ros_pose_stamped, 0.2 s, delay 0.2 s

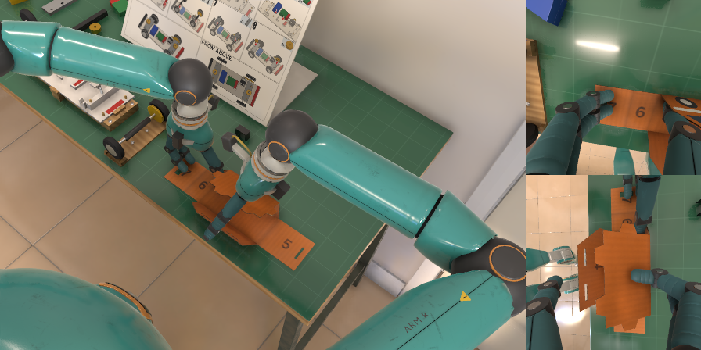R 433 -56 81, -2 32 -95, 97 -21 -9, 114, tips 0 -78 144, 12 28 130, -12 76 146. L 505 80 18, -1 6 -100, -16 -98 -6, 68, tips 0 78 144, 12 -7 147, -12 -8 147. Base. Camera 13 -244 869, 52 18 -84, 40 -92 5
right_pose: {position: {x: 0.4328, y: -0.0557, z: 0.0813}, orientation: {x: -0.774, y: -0.613, z: -0.093, w: 0.131}}
right_gripper: {position: 0.1138}
right_thumb: {thumb_x: 0.0000, thumb_y: -0.0785, thumb_z: 0.1435}
right_index: {index_x: 0.0115, index_y: 0.0284, index_z: 0.1302}
right_middle: {middle_x: -0.0115, middle_y: 0.0765, middle_z: 0.1456}
left_pose: {position: {x: 0.5045, y: 0.0796, z: 0.0179}, orientation: {x: -0.996, y: 0.081, z: 0.005, w: 0.031}}
left_gripper: {position: 0.0679}
left_thumb: {thumb_x: 0.0000, thumb_y: 0.0776, thumb_z: 0.1443}
left_index: {index_x: 0.0115, index_y: -0.0074, index_z: 0.1466}
left_middle: {middle_x: -0.0115, middle_y: -0.0076, middle_z: 0.1470}
base: {forward: 0.0000, left: 0.0000, turn_left: 0.000}

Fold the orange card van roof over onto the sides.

right_pose: {position: {x: 0.4247, y: -0.0525, z: 0.0714}, orientation: {x: -0.782, y: -0.604, z: -0.133, w: 0.083}}
right_gripper: {position: 0.1133}
right_thumb: {thumb_x: 0.0000, thumb_y: -0.0786, thumb_z: 0.1434}
right_index: {index_x: 0.0115, index_y: 0.0269, index_z: 0.1304}
right_middle: {middle_x: -0.0115, middle_y: 0.0764, middle_z: 0.1456}
left_pose: {position: {x: 0.5037, y: 0.0807, z: 0.0110}, orientation: {x: -0.996, y: 0.080, z: 0.008, w: 0.042}}
left_gripper: {position: 0.0660}
left_thumb: {thumb_x: 0.0000, thumb_y: 0.0751, thumb_z: 0.1454}
left_index: {index_x: 0.0115, index_y: -0.0077, index_z: 0.1468}
left_middle: {middle_x: -0.0115, middle_y: -0.0079, middle_z: 0.1471}
